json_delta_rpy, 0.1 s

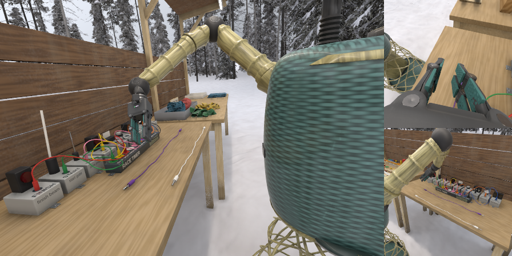R 616 18 176, -27 63 -73, 96 18 -21, 30. Base. Camera 251 591 368, 28 -92 -26, -96 -26 -9

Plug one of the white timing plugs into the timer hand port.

{"arm": {"position": {"x": -21.6, "y": -2.5, "z": -8.0}, "rotation": {"roll": 3.1, "pitch": -1.2, "yaw": -2.1}}}
